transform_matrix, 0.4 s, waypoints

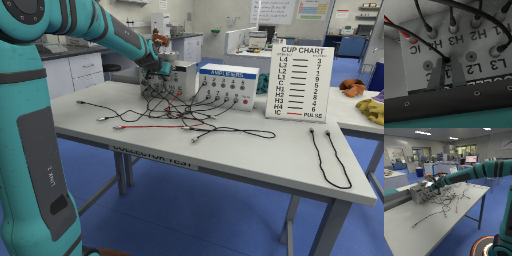R 795 44 113, 80 -3 -59, 4 100 0, 13. Camera -182 -386 364, 86 26 -43, 30 -95 3
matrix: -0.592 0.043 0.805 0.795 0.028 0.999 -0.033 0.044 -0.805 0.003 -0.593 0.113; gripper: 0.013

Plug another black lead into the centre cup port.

matrix: -0.602 0.060 0.796 0.798 0.038 0.998 -0.047 0.044 -0.798 0.002 -0.603 0.114; gripper: 0.000
